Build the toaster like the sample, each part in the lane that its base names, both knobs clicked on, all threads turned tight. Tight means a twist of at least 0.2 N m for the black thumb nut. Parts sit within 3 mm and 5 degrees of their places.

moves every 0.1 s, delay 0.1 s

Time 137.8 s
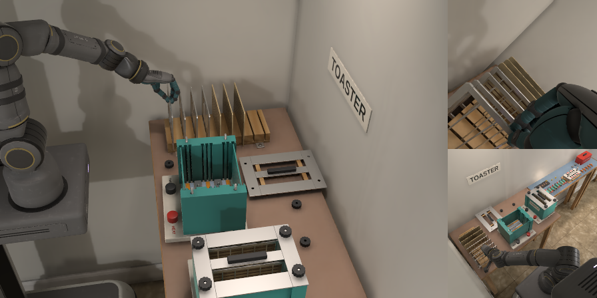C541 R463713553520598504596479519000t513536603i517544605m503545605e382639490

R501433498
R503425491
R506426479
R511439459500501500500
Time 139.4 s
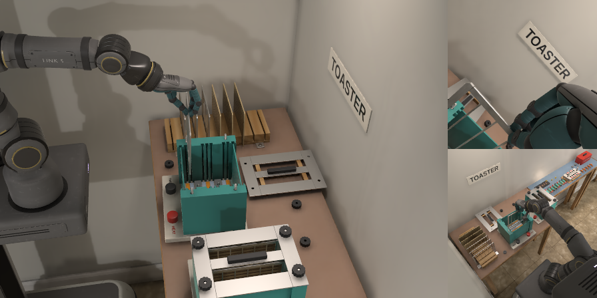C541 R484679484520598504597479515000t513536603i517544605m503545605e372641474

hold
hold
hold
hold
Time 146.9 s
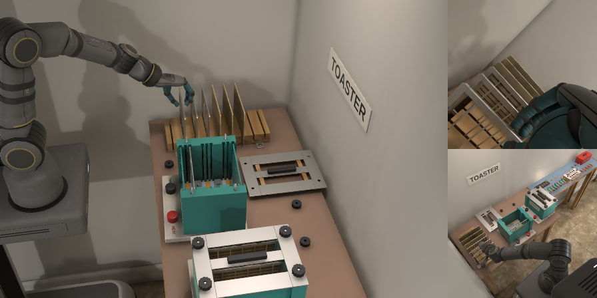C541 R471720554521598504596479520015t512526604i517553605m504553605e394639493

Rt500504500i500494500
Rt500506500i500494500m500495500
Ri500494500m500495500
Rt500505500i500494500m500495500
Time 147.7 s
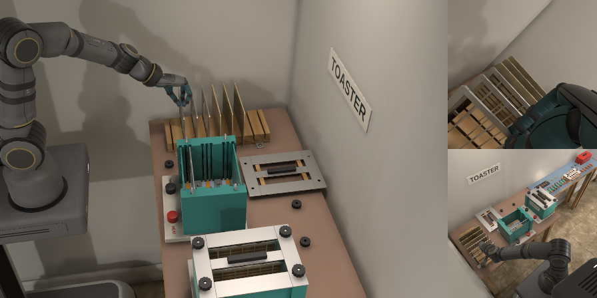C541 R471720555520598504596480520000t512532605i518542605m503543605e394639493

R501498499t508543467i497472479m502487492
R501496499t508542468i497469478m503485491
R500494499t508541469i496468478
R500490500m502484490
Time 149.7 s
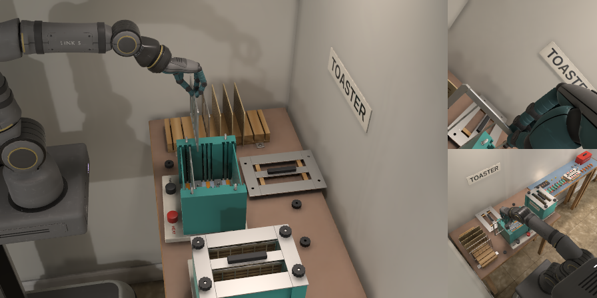C541 R487680504520598505596480517000t513535604i518543606m503544605e376639481

R515505443499501500500
R511507461
R506507480
R503503491
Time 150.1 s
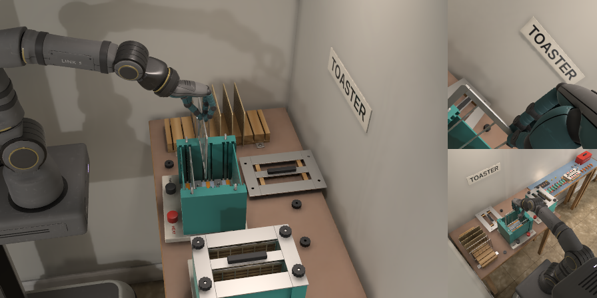C541 R492682486520598504597480516000t513535604i518543606m503544605e380639480

hold
hold
hold
R501500500
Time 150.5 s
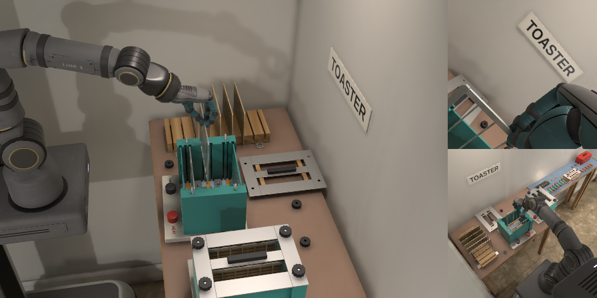C541 R493682485520598503597480516000t513535604i518543606m503544605e380639480

hold
hold
R501501501
hold
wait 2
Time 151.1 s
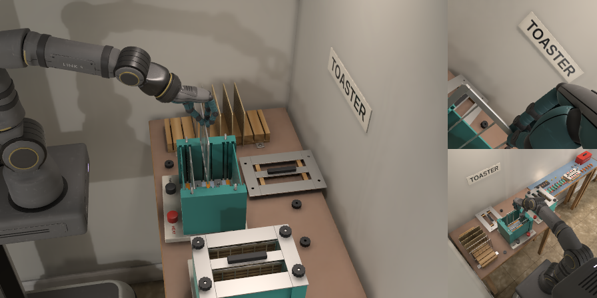C541 R493683485520598503597480516000t513535604i518543606m503544605e380639480

hold
R500499497503501499500
R499498495505502498500
R499500495505502498500
R500502497t507540470i496467477
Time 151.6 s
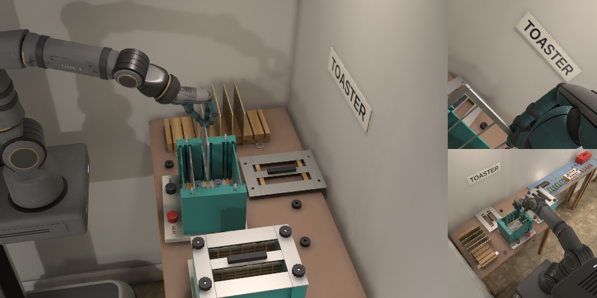C541 R492683484522597507597478513000t513535604i518543606m503544605e380639480

R501505499
R501506499
R501506498
R501505497
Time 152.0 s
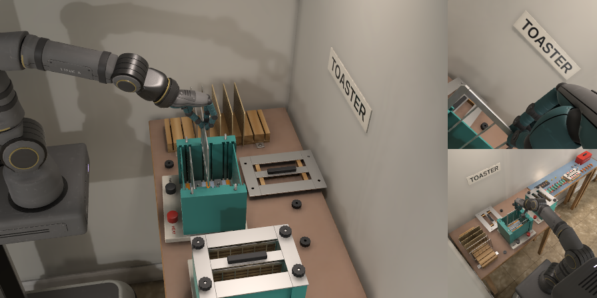C541 R493684484522597508597477513000t512535604i518543606m503544605e380639480

R501504498499500500500
R500504501497500500500
R500505504496500499500
R500505506496500499500
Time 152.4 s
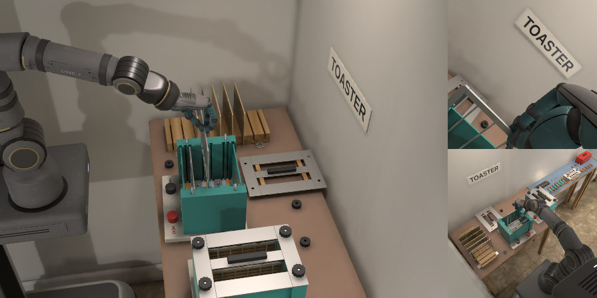C541 R493686484522597505596477513000t512535604i518543606m503544605e380639480

R500503505497500499500
R500501502498500500500
R500500500
hold
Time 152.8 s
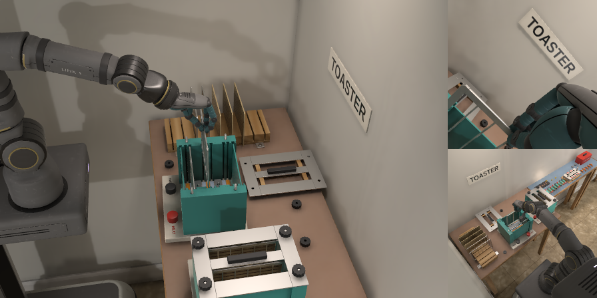C541 R492687485523597503596477514000t513535604i518543606m503544605e379639480

R501500500
hold
R501505500
R501514500
R500526500
R500535500
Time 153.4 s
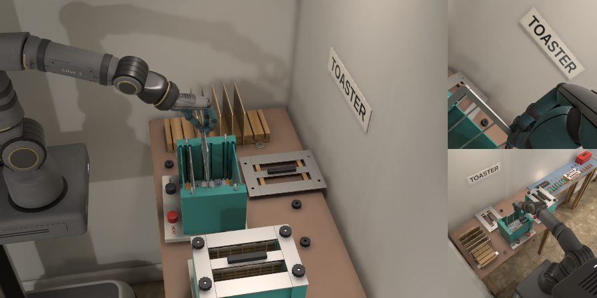C541 R492689485523597503596477514000t513535604i518543606m503544605e380639480

R500542500
R501548500
R501548500
R501544500
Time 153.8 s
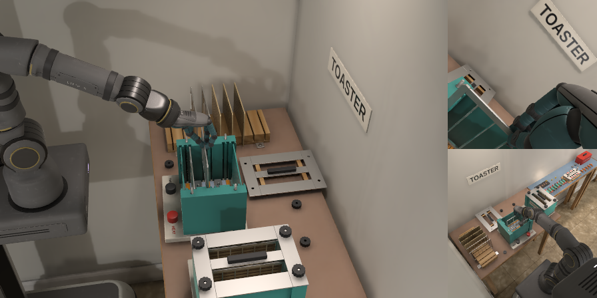C541 R492704485523597503596477514000t513535604i518543606m503544605e384639480

R500535499
R500527499
R500517499
Rm501483489
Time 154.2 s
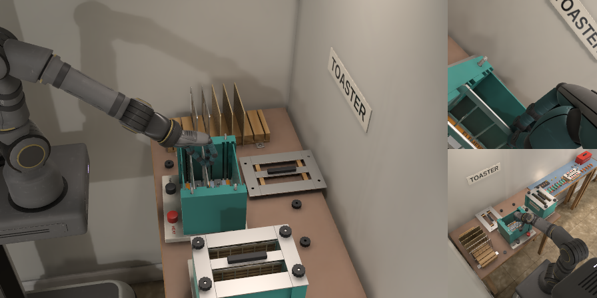C541 R492716485523597503596477514000t513535604i518543606m503544605e388639480

R501503499
hold
hold
hold
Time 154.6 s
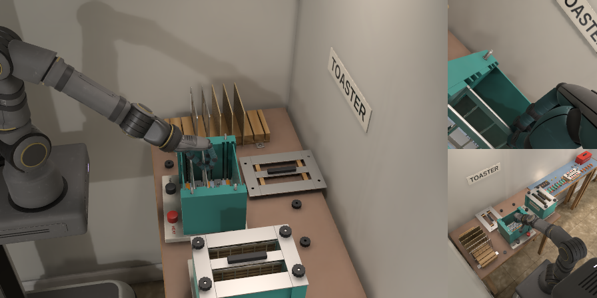C541 R492717485523597503596477514000t513535604i518543606m504544605e389639481

R500499500t505533480i497474484m501487492
Rt501512495i499490496m500495498
R500498500t500499500i500501500m500501500
R501496500t500499500i500501500
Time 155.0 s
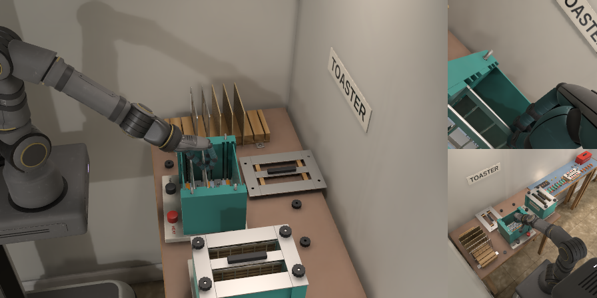C541 R492717485523597502596477514000t512534604i518543606m503544605e389639480

R500485502t500499500i500502500m500502500
R500474507t500499499i500502499m500502499
R497470525t500496499i500507499m500506499
R494475545500499501500t500493500i500509499m500507500
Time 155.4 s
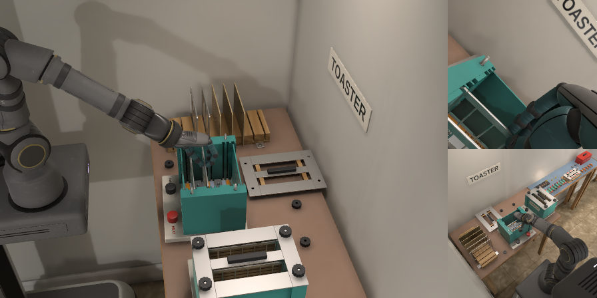C541 R492712486523597503596477514002t512532604i518546605m503547605e385639480

R492486564t500494501i500507500
R490496574500498501500
R490503578
R489506579501498501500
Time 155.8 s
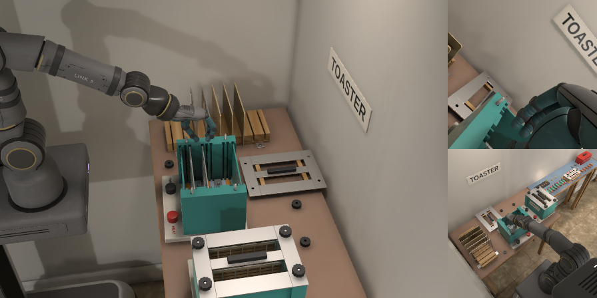C541 R489707507522597502596478515016t512525604i518554605m503553605e382638486

R490507580501498501500
R489507580501497501500
R490506580
R490506577502498500500
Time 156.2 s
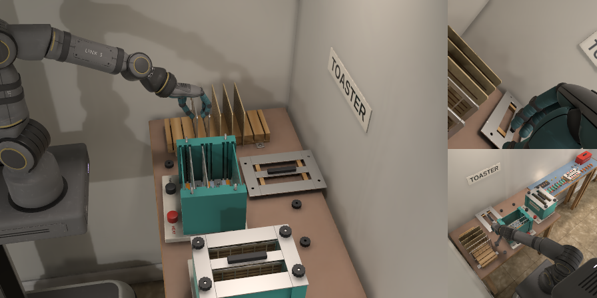C541 R484709533521598503596479518016t512525605i518554605m503553605e387639491

R492511566502498500500
R493517552
R496522531
R498523515
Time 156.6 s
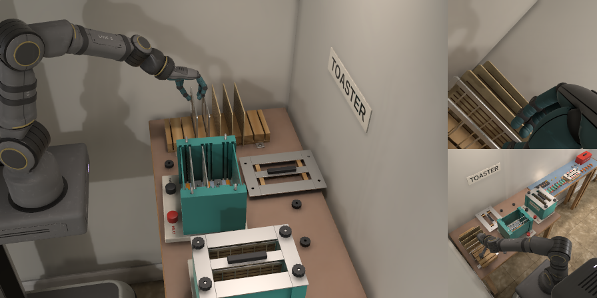C541 R480714554520598504596479519016t512525605i518554605m503553605e400641491

R500517504
hold
hold
hold
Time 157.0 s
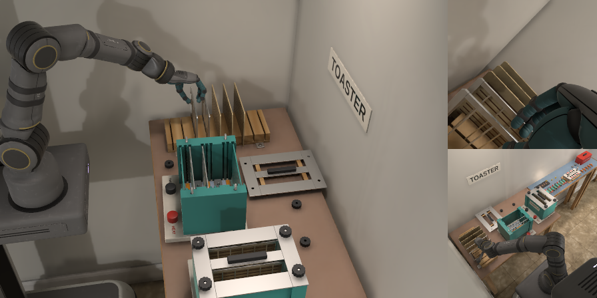C541 R480719557520598505596479519016t512525605i518554605m503553605e403642492

R500500499
hold
R500501498t500506500i500496500m500496500
R501502498
R501503497499501501500i500496500m500495500
Rt500505500i500495500m500495500
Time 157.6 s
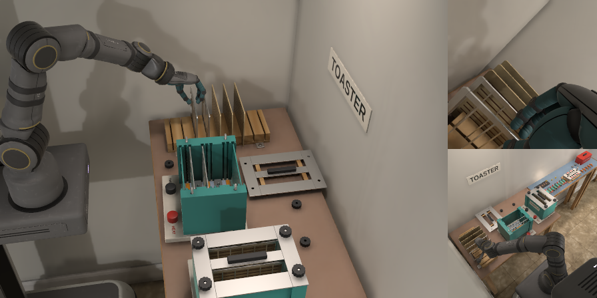C541 R480719557520598505596479519009t512529605i518550605m503550605e404642492

Rt500505500m500495500
R500500499500500500500t500505500i500495500m500495500
Rt500502500i500495500m500499500
Rt500503499i499497500
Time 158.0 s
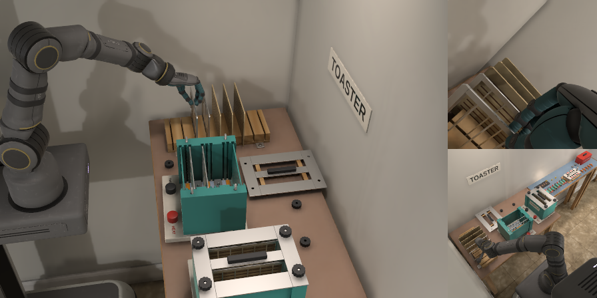C541 R480720556520598504596480519001t512533605i518546606m503546606e404642492

R501500500t502520491i499489494m501494496
Rt505536478i498479487m501487493
R501498500t508543467i497472480m501483490
R501496499t508541468
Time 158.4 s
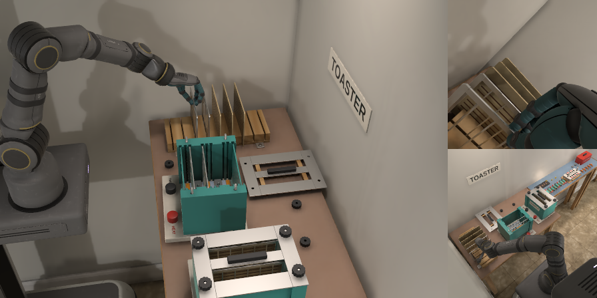C541 R480720556520598504596480519000t512536604i518545605m504546605e404642492

R501494499t508540469
R500493499
R500486499i497471480m501482489
R500475499
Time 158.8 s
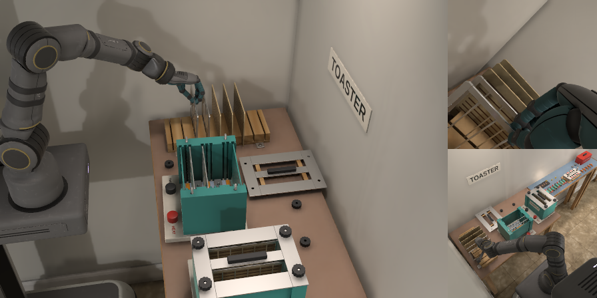C541 R480718556520598504596480519000t513537603i518545605m504546605e403641492

R501458499
R501442499
R502430496
R503426488
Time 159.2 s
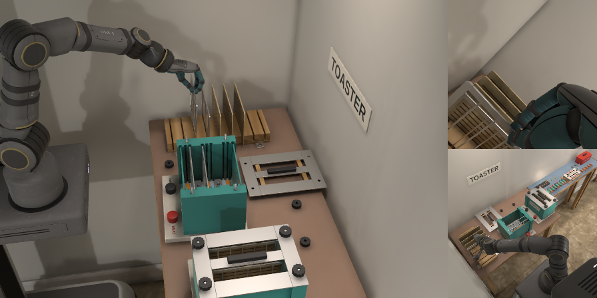C541 R480704556520598504596480519000t513537603i518545605m503546605e394639491

R506434473
R510449454500500500500
R514467438500501500500
R516483428
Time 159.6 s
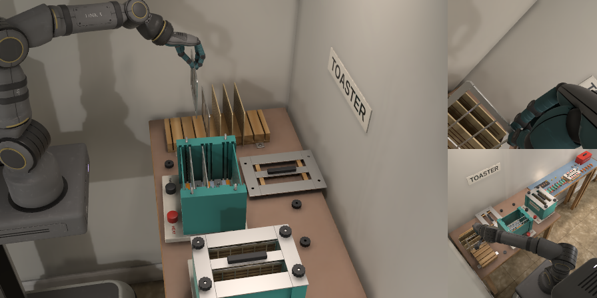C541 R483683546520598504596480519000t513537603i518545605m503546605e384639491

R517493423500501500500
R517499422500501500500t507539470
R517500422
R517500422500501500500
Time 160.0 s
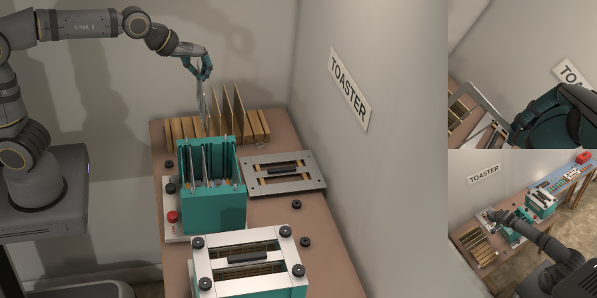C541 R489680521520598504596480517000t512537603i518545605m503546605e380639489

R517500423
R516500424499501500500
R514502435499501500500
R511506451
